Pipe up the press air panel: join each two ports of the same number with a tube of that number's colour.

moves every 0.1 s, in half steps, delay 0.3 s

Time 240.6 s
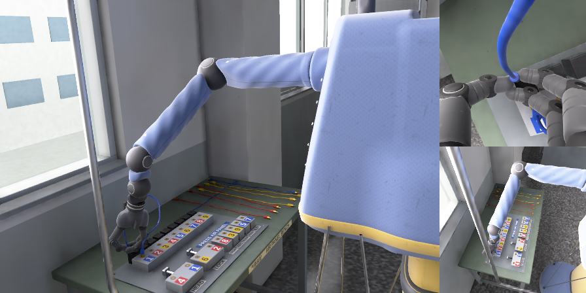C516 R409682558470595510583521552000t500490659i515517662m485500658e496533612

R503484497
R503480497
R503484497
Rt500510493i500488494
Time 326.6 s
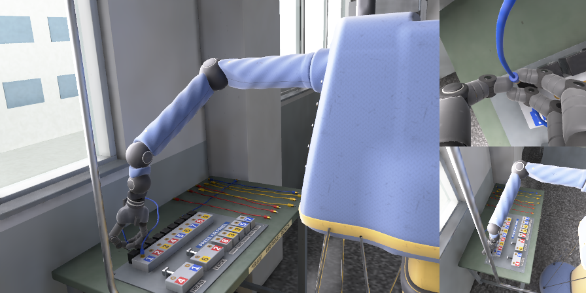C516 R409678557470595510582521553000t500489659i515516662m485502658e498534614

R523484506509500495500m500496498
R522486504507500496500
R513490502505500496500
hold
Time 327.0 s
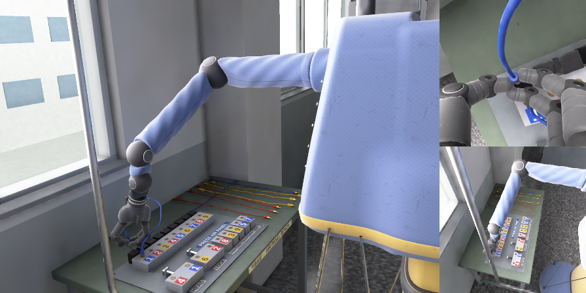C516 R412676558472595514583517554000t500490659i515516662m485501657e498531614

hold
R501498497
hold
hold
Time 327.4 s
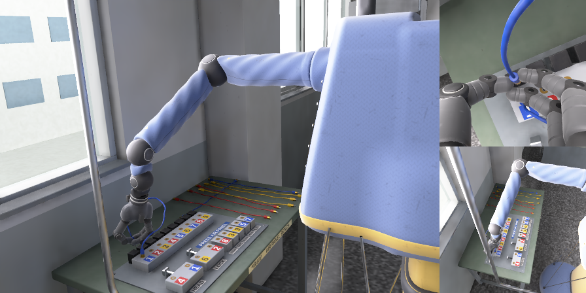C516 R414675559473595516583514554000t500490659i515516662m485501657e497530613

R503498495
hold
hold
hold
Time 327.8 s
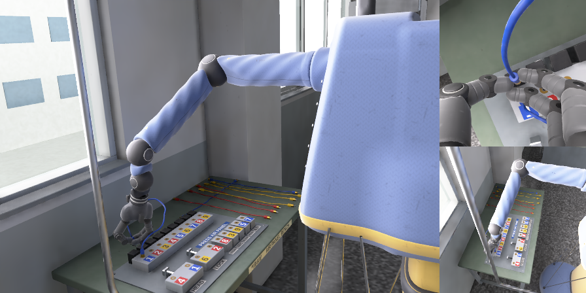C516 R414675559473595516583514554000t500490659i515516662m485501657e497530613

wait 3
R501476497
R501448497499500498500e503468503
R501416497496500495500e509444508
R501394496496500493500t500512492i500485493m500496498
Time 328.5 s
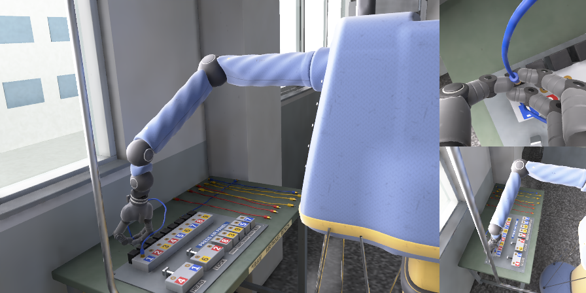C516 R414675559474595516583514554000t500490659i515516662m485501657e497529613

R499380496496500493500t500514490i500483491m500494496
R502376493496500493500t500516488i500481490m500492495
R506374494495500491500t500518487i500480489m500491494e518426505
R515372489497500490500t500520485i500478487m500489493e519422500
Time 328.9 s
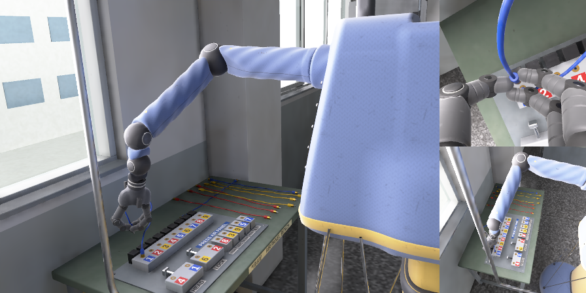C516 R414655559476596513583513554000t500490659i515516662m485501657e501514616

R535380477498500492500t500522483i500476486m500488491e525428505
R558394463496500493500e528436508
R581418452e528448510
R599442442498500494500t500521484e524462509
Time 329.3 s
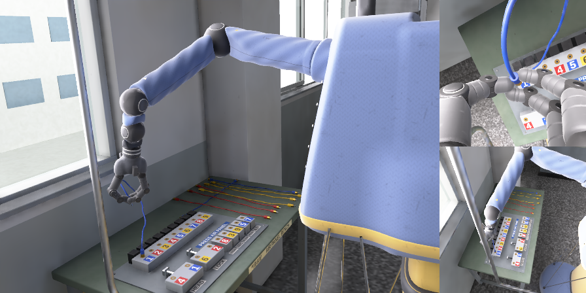C516 R417628557481598511584510553000t500491659i515516662m485500657e506497617

R610466435e517474507
R613482433e509484503
R613494433e501492496
R614506435502500499500e493496490
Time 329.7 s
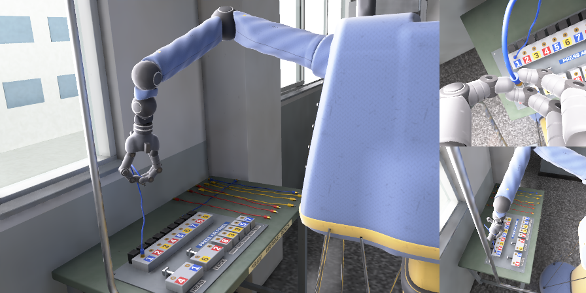C516 R436612547484598509584509553000t500491658i515516662m485500657e512486620

R605534440503500501500e477514480
R588566447504500505500e461534470
R563594461507500508500t500520485i500477487m500490493
R538610475507500510500t500517488i500480489m500492494
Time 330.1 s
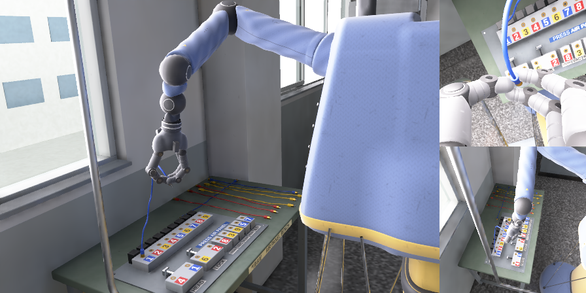C516 R461612534482598510584510553000t500491658i515516662m485500657e510485617

R521618487507500510500t500514490i500482491m500495496
R515620493508500512500t500513491i500483491e450594459
R511618495509500514500t500515489i500481490m500493495
R509612495510500514500t500517487i500479488m500492494
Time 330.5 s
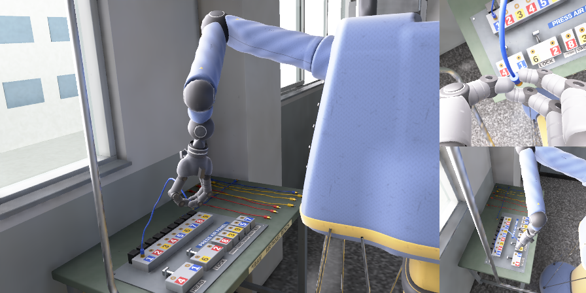C516 R472634527475596514583513554000t500491659i515516662m485500657e497501607

R500602500513500515500t500519486i500478487m500490493
R491588505515500514500t500521484i500476486m500488492
R487566506514500512500e469554441
R486544509513500508500e479536454
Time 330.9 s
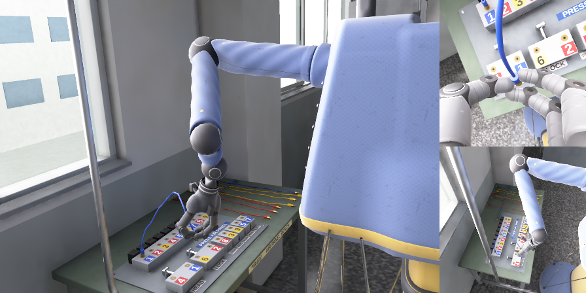C516 R474660527466592520582518555000t500491659i515516662m485500657e487522595

R493522504
R500506500503500501500
Rt500520485i500477487m500490492
Rt500517488i500480489m500492494
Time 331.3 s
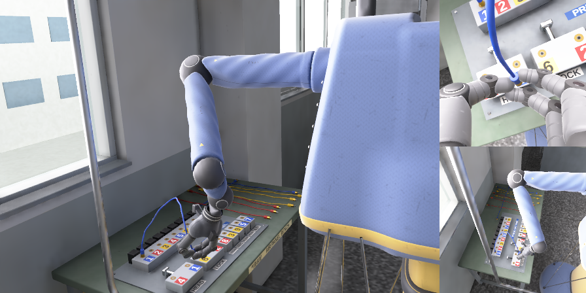C516 R471674528460587529580519557000t500491659i515516662m485499657e482531585

Rt500514490i500482491m500495496
Rt500510493i500485493m500498498
Ri500486493
R499496498
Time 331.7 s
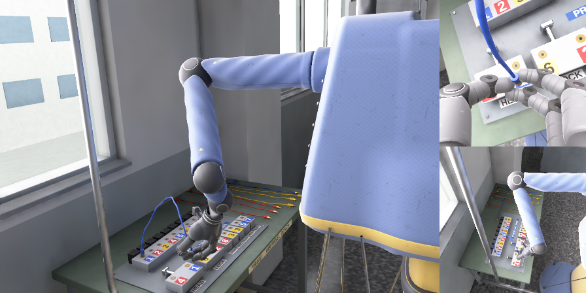C516 R471674529459587529580519557000t500491659i515516662m485499657e482531585

hold
hold
hold
hold
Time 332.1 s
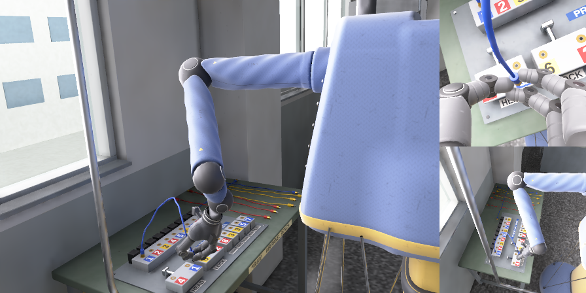C516 R470674529459587529580519557000t500490659i515516662m485500657e482531585

hold
hold
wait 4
R490504507503500501500
R478510517503500503500
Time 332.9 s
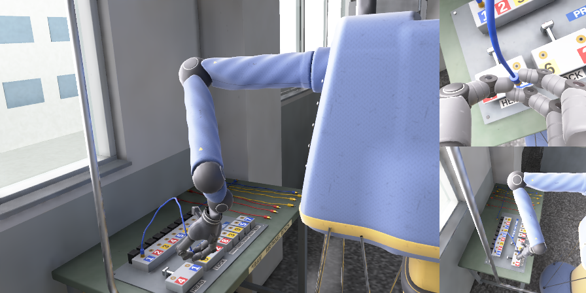C516 R470674529459587529580519557000t500490659i515516662m485500657e482531585

R472514523502500506500
R470516524502500506500
R480516517
R490514507
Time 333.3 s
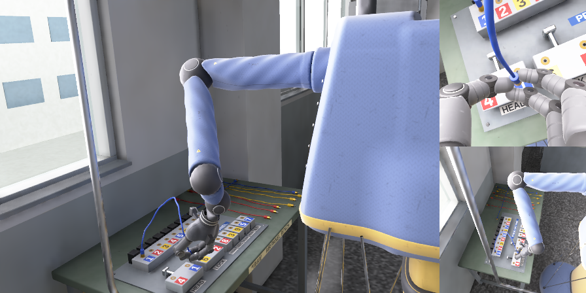C516 R466676532457585530580520557000t500490659i515516662m485500657e483533588

R497510499501498502500
R501506496
R501504497
R501504497
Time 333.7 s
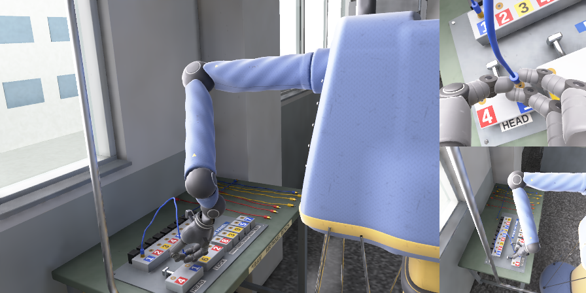C516 R463680535456584530579521558000t500490659i515516662m485500657e484535590

R501504497
R501504497
R501504496
R501504496
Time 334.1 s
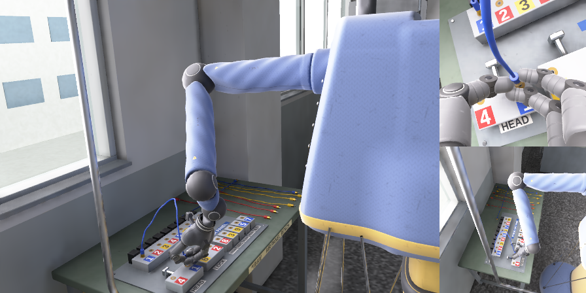C516 R463681535455584530579521558000t500490659i515516662m485500657e484537590

R502504499t500512492i500484492m500495497
R504506501t500515490i500482491m500494496
R503506497t500517488i500481489m500492494
R500506494t500519486i500479488m500491493
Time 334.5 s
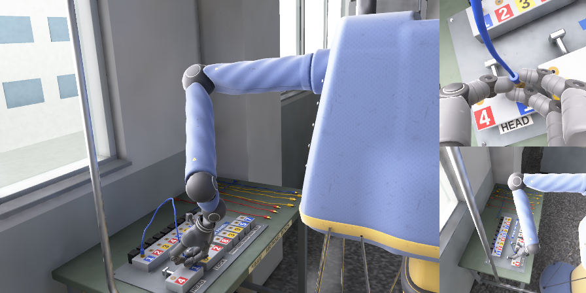C516 R463682535455584530579521558000t500490659i515516662m485500657e484537590

R501506496t500520485i500477487m500489492
R504506499t500521484
Rm500489492
R504506499
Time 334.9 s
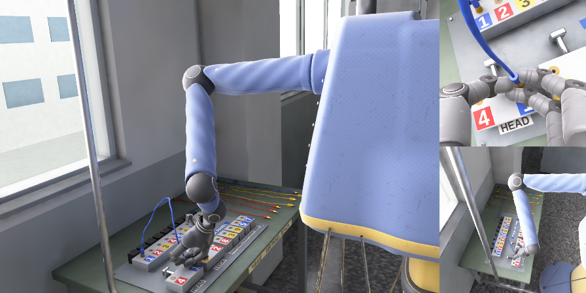C516 R462683535455584530579521558000t500491658i515515661m485500657e484538589

hold
hold
hold
hold
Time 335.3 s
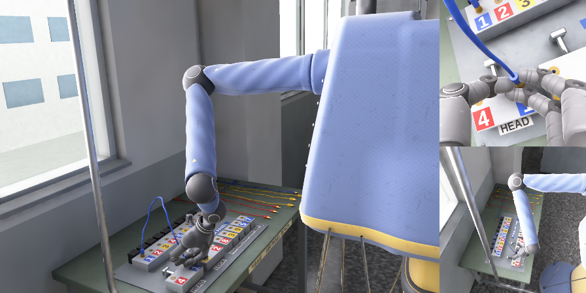C516 R462683535455584530579521558000t500491658i515515661m485499657e484538590

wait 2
R502504499
R503502501
R499502498
R499502496
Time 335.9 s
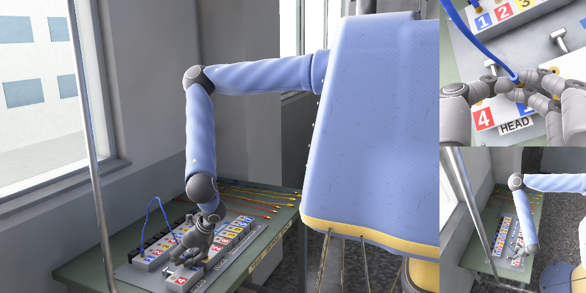C516 R462683535455584530579521558000t500491658i515515661m485499657e484538590

R503504497e499500496
R506504498e499500498
Re503504501
R503506497
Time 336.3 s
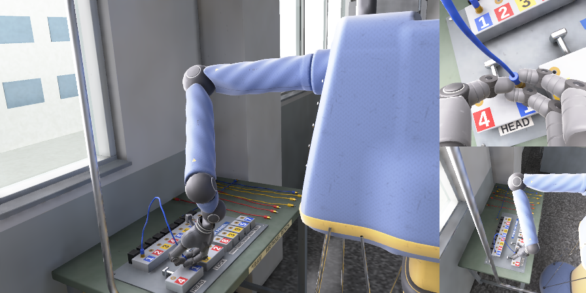C516 R462683535455584530579521558000t500491658i515515661m485499656e484538589

hold
hold
hold
R505506496
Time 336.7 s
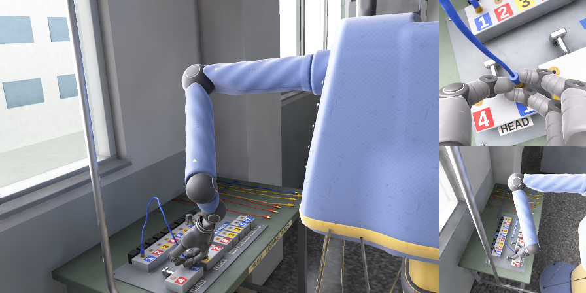C516 R462683535455584530579521558000t500491658i515515661m485499656e484537589

R509506495
R510506493
hold
R509508495
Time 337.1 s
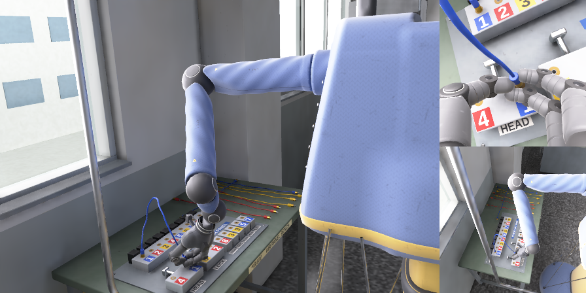C516 R463683535455584530579521558000t500491658i515515661m485499656e483537589

R511508495
hold
hold
hold
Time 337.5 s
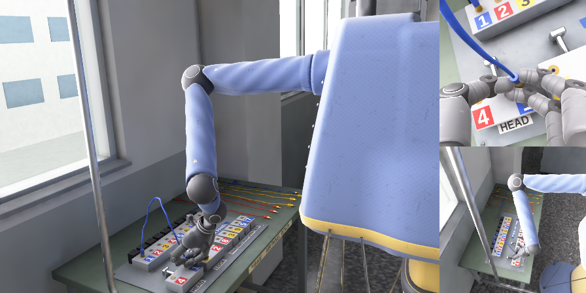C516 R463683534455584530579521558000t500491658i515515661m485499657e483538588

hold
R507504496t500513491i500485493m500494495
R505500496t500502498i500497499m500499499
R503498497499502498500t500499500i500501500m500501500
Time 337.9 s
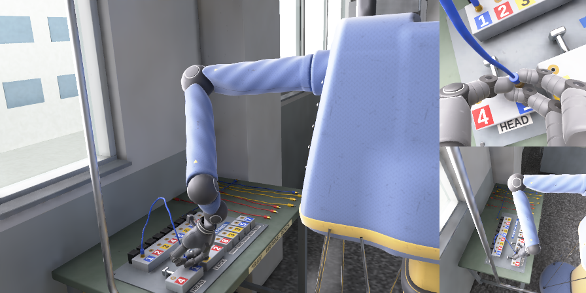C516 R463683534455584531579521558000t500491658i515515661m485499657e483538588

R503498497496502495500t500498500i500502500m500503500
R501494497493500490500t500497500i500503500m500504500
R501488497488500483500t500494500i500505499m500509501
R501482497483502478500t500494500i500506499m500514502
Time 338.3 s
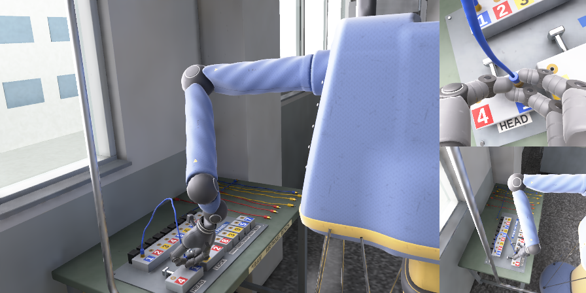C516 R464683534457585530579520557000t500489658i515518661m485500657e484537589

R502480499480502477500t500495500i500502499m500513502
R502482499480500477500i500498499m500509502
R499482498480500477500i500495500
R499482496483500478500m500502501
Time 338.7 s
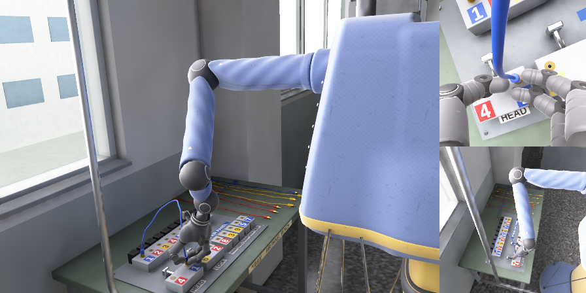C516 R464680534470593521583514555013t500482658i515523660m485513658e491533603

R501484496486500481500
R501490497490500488500
hold
hold
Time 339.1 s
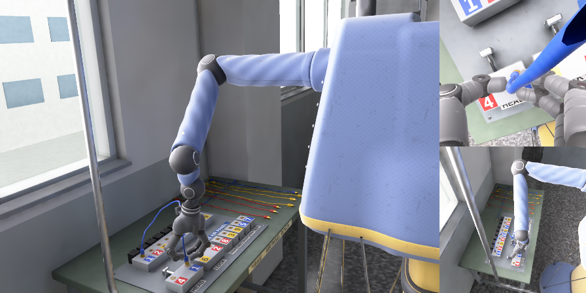C516 R465677534486599509584507553014t500481658i515518660m485517660e497530613

hold
hold
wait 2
R502500499
hold
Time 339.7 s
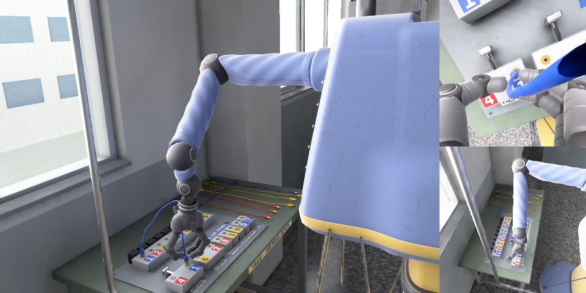C516 R465677534488599507585507553014t500481658i515518660m485517660e499530615

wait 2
R496498499t500505500i500495499m500496500
R492498502i500495499
Ri500495500m500495500
Rt500503500i500496500m500495500
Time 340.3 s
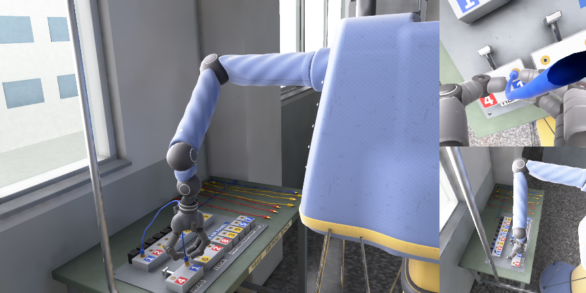C516 R465677534488599507584507553012t500482658i515517660m485516660e499530615

Rt500503500i500496500m500495500
R501500496t500503500i500495500m500495500
R503504495t500504500i500495500
R505508494t500504500i500495500m500495500
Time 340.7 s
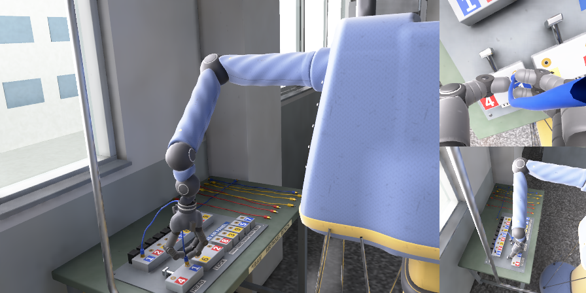C516 R464677535488599507585507553001t500487658i515511660m485510660e499530615

R506514494t500504500i500495500m500495500
R506518494t500501499i500499500m500499500
R506522498502500499500t500504498i500497499m500498498
R504526499t500507497i500495498m500496497
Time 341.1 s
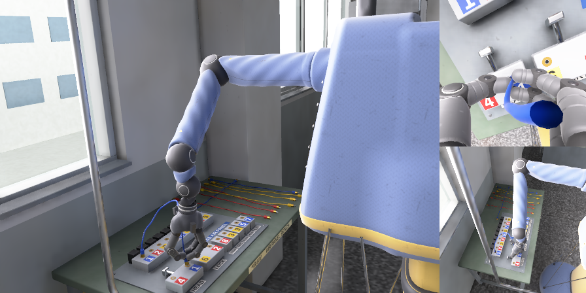C516 R464678534488599507584507553000t500490658i515507659m485505660e498531615

R504526499t500508497i500494498m500495496
R504526501i500495500
R504524501m500496498
Rt500506500m500497499
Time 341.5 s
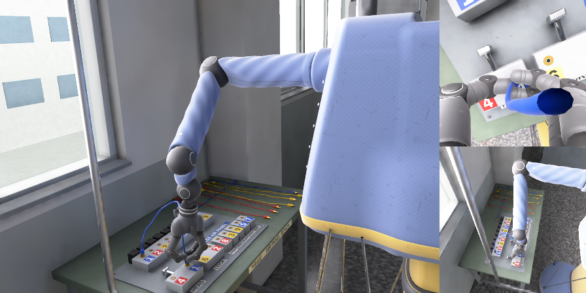C516 R465680534487599508584506553000t500491654i515506656m485503658e498533614

hold
hold
R504510499e501504502
R504496499
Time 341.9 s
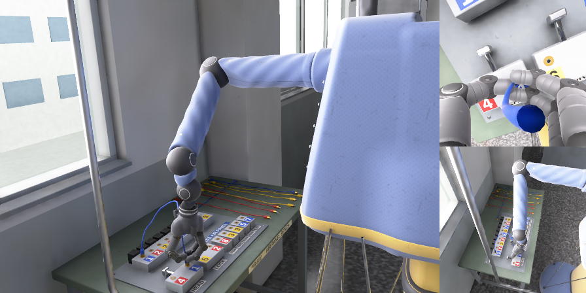C516 R464680534487599508584506553000t500492654i515505655m485503657e498533614

R503492497
R503490497
R503490497i500495498
Rt500504499
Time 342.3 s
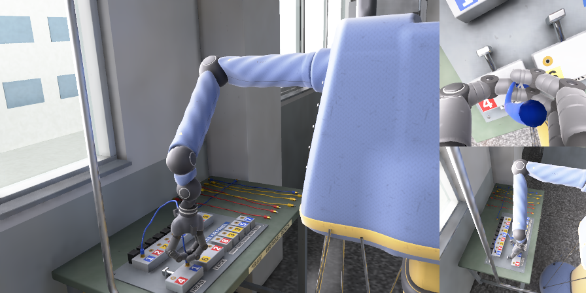C516 R465679534488599508585506553000t500493655i515506658m485504658e498531614

Rt500502500i500497499m500498499
Ri500497498
Ri500496498
Rt500503499
R501496496m500497498
R501494496m500496498
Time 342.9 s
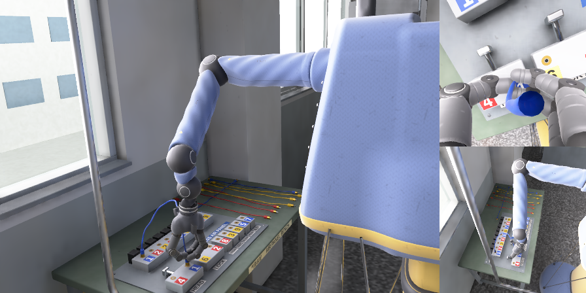C516 R465678534488599508585506553000t500493657i515506660m485504659e498531614

Rt500504498i500495497
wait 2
Rt500502498i500496497m500497498
Rt500495500i500504498m500505499
Rt500487502i500512499m500513500
Rt500486503i500514500m500516501
Rt500489501i500512500m500512501
Rt500495500i500506501
Ri500502500
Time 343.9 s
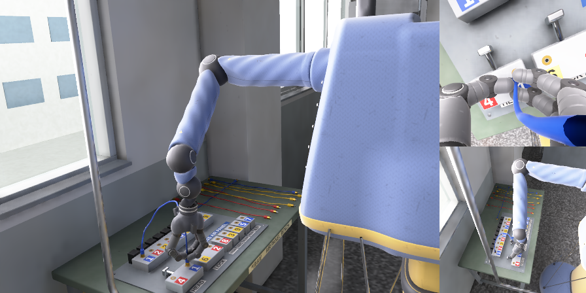C516 R465678534488599508584506553005t500485658i515513659m485512659e498531614

hold
hold
hold
R508490493
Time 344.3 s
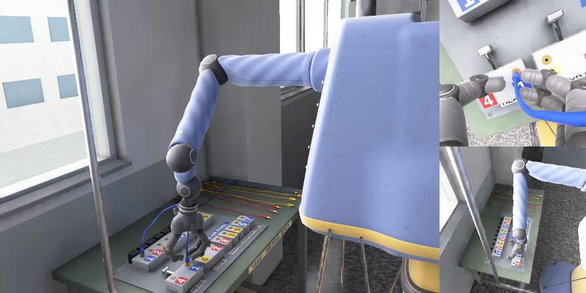C516 R465678534488599508584506553021t500478659i515521660m485520660e498531614

R519474486
R535452477
R551430468
R561414475499500496500e508440506
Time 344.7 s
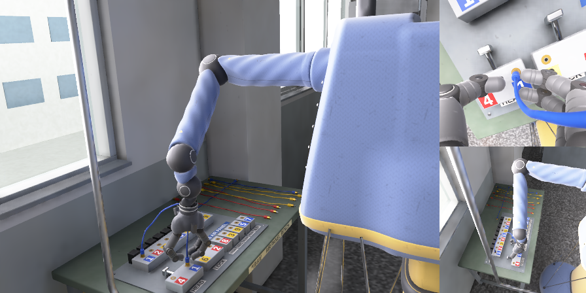C516 R466677533488599508584506553021t500478659i515521660m485520660e498529614

R568406496495500491500e531428532
R572414528491500486500
R573432559489500478500
R572448582487502477500
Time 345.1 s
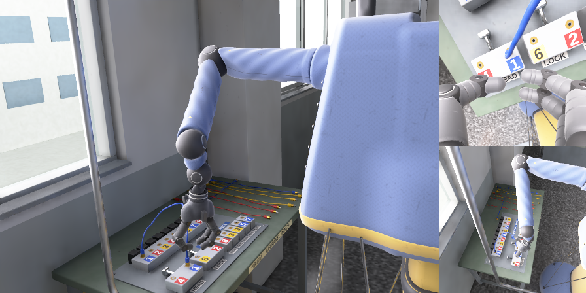C516 R478660529489599507584506553021t500478659i515521660m485521660e500516616

R570466596488502481500e622478609
R567480603491502486500e625484599
R567494607495502489500e630496594
R565504608498500492500e629504584
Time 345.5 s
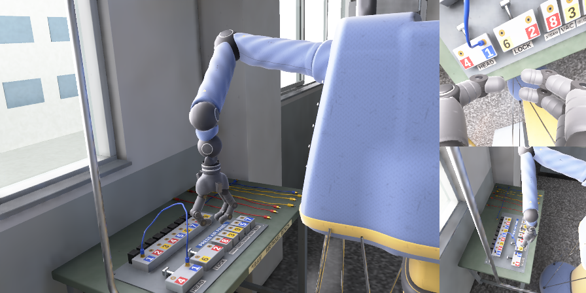C516 R494647543502600498585499552021t500478659i515521660m485521660e523508638

R564506612498500492500e632506574
R562506613498502494500e635508565
R562506611498502494500e634508555
R564506612498502494500e636508546
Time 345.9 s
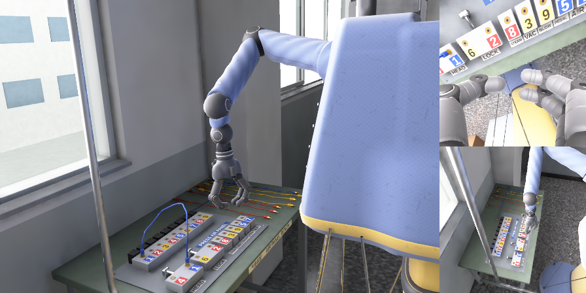C516 R509646568509599494585495552021t500478659i515521660m485521660e552507657

R562506611498502494500e631510537
R559508609498500494500e624514528
R561514609498500494500e617518520
R558526606500502492500e595522515
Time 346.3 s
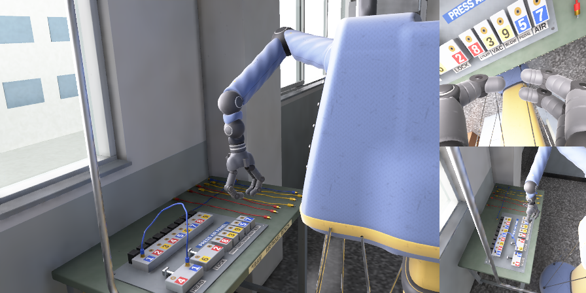C516 R523648594513599491586493551021t500478659i515521660m485521660e583509668

R552546599497502490500e561528508
R541568590494502487500
R529588573493502483500
R520598552490500480500
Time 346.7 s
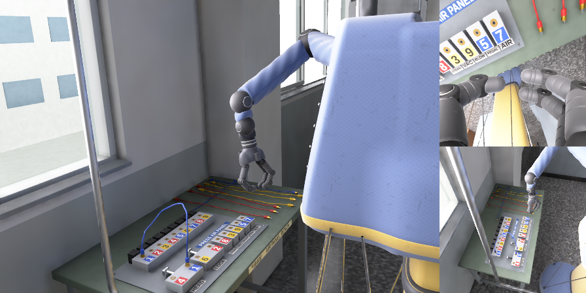C516 R536653619518598488586491550021t500478659i515521660m485521660e605514671

R512596532484500476500e406550494
R505582517482500474500e398556490
R502560508485500479500
R502536499490500486500
